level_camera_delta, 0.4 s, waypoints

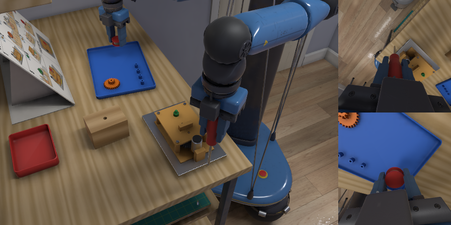R -183 646 992, 0 100 -1, -84 1 55, 38. L 93 514 447, 0 100 0, -85 0 53, 27. Base. Camera 723, 0 72 70, 100 0 0

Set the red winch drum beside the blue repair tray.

R519520618501499501490 L500500500500501500473 B500500500
